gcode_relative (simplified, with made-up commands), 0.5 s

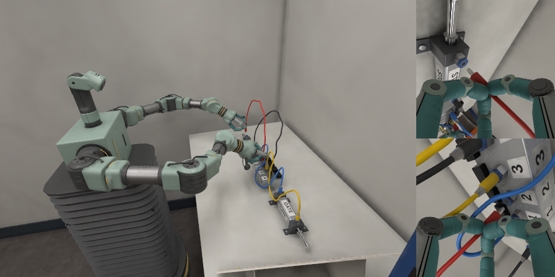R 737 -34 111, 80 17 -58, -42 84 -34, 2, tips 0 -10 133, 4 3 128, -8 8 134. L 738 271 112, 74 -36 -57, 61 71 34, 2, tips 0 11 134, 4 -3 129, -9 -7 134. Base. Camera 419 -860 718, 7 87 -49, 99 -13 -9

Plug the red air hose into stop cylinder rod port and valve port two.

T1 G91 G1 X-0.4 Y-1.1 Z0.3 A0.0 B0.0 C0.0 S0.0
T2 G91 G1 X0.0 Y-2.0 Z0.0 A0.0 B0.0 C0.0 S0.0
